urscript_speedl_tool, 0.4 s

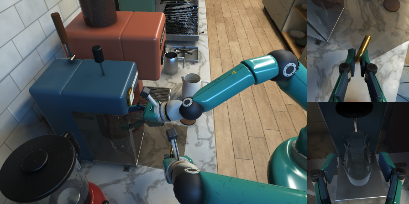R -117 543 469, -91 38 19, 21 0 98, 74. L 29 573 325, -12 72 69, 98 0 18, 8. Camera 1639, -3 71 71, 100 4 0

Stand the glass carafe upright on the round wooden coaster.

speedl(in_tool([0.038, 0.000, 0.093, 0.00, 0.00, 0.00]), a=5) # right
rq_move(58) # right
speedl(in_tool([0.000, 0.000, 0.000, 0.00, 0.00, 0.00]), a=5) # left
rq_move(255) # left
